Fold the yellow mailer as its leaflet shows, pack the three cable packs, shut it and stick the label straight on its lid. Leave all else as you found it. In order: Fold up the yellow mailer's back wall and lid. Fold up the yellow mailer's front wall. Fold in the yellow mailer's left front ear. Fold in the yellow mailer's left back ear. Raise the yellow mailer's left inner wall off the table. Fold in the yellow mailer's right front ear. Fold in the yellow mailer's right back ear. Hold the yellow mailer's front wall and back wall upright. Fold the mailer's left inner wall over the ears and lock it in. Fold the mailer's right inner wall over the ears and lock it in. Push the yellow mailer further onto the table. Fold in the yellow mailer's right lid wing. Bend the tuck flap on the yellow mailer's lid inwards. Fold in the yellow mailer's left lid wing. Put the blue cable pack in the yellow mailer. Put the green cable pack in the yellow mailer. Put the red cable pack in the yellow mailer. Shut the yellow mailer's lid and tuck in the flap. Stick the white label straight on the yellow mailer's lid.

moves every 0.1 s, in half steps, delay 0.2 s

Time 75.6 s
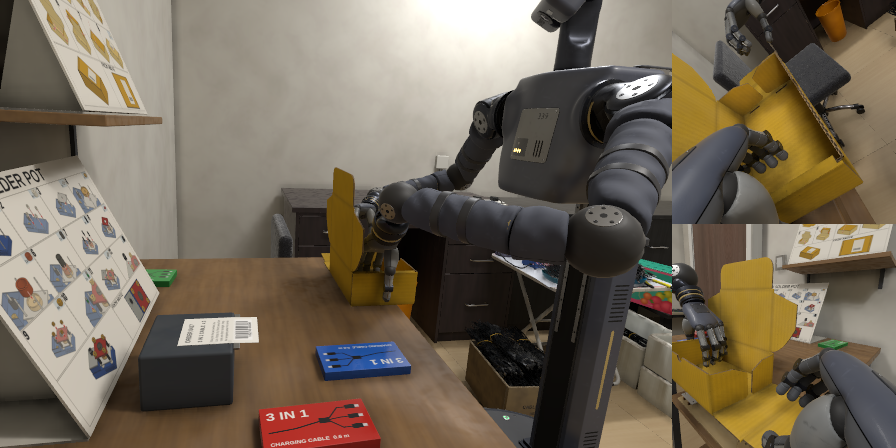C513 R527573542505567426427452452039t515520624i521573625m504575625r488575622l473579610e612536617 L529580463500600498524498403070t515495624i521411626m504411625r487411621l472409608e590531387

R545540516499512529500t500499500i500500501 L499500502
R552548513497518530500t500504500i500498500m500498500
R551554507496524526500t500499500i500501500 L500504500
R541556501497526521500e571532416 L500510500
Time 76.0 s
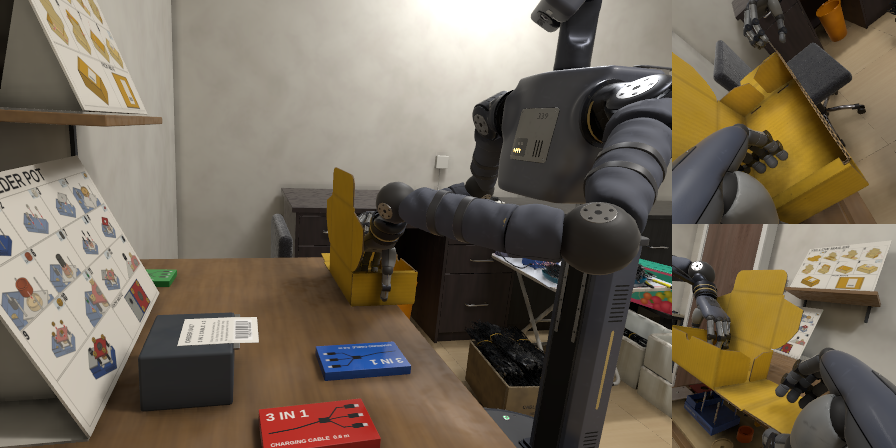C513 R533580547484565426438435456035t515522624i521571625m504573625r488573622l473575610e628545607 L528580463500600498524498403070t515495624i521411626m504411625r487411621l472409608e589530387

R523554495498528517500e551530418 L500516500
R508554490496532511500e535532412 L500520500
R494548485496532507500e521530413 L500520500
R481538482497530507500e507528422 L500518498
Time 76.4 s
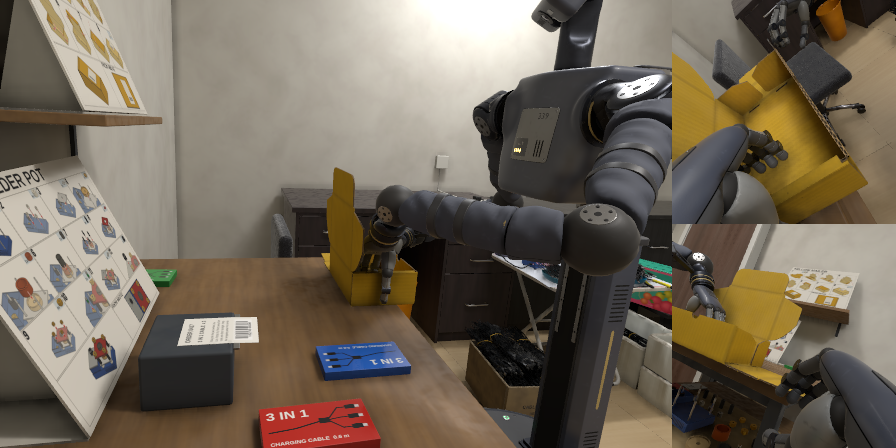C513 R541590548461559429443424469035t515521624i521572625m504572625r488573622l473575610e644553588 L528581463500600498524498403070t515495624i521411626m504411625r487411621l472409608e589531387

R464524479499526504500 L501522498m500499501
R448510479499522502500 Lm500498501
R452486487500508502500
R471456500503490503500
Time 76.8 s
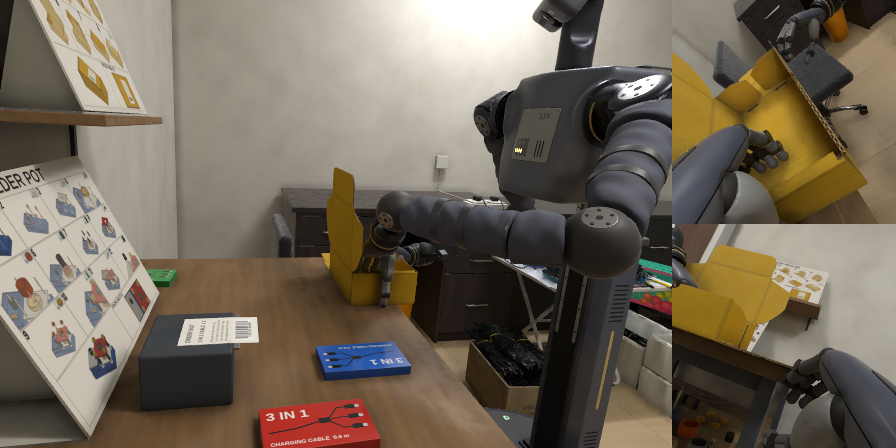C513 R537599545440553440442420486036t515521624i521572625m504572625r488573622l473575610e646559570 L528583464499600500524500403069t515495624i521412625m504412625r487411621l472409608e590532388

R485438507505478503500m500501500 Li499499500m500497501
R493440506507474503500e484480580
R494448499507472503500e475478580
R495456495506468501500 Lm500496501
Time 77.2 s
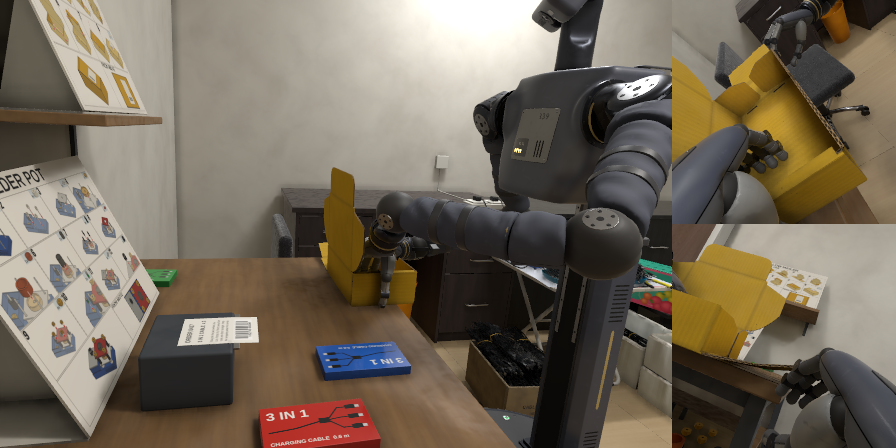C513 R530591544441553439445418483036t515521624i521572625m504572625r488573622l473575610e643560574 L528583464499600501524501403069t515496624i521411625m504412625r487411621l472409608e590532388

R494458493508466500500 Li500499500
R494460491509468502500
R493462487509468502500 Li500499500
R491464486509468502500i500502500 Lm501495502
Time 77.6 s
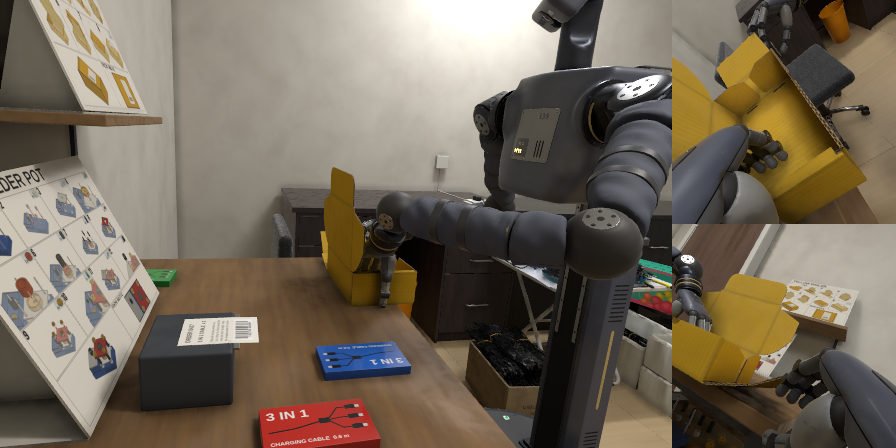C513 R530581543456556430452419465036t515521624i521571625m504572625r488573622l473575610e635555591 L528583464499600501524501403069t515496624i521411625m504412625r487411621l472409608e590532387

R488464482509468504500
R487468478509468504500
R486472476509470504500i500503500e433480532
R487474472509470504500 Lm501494502
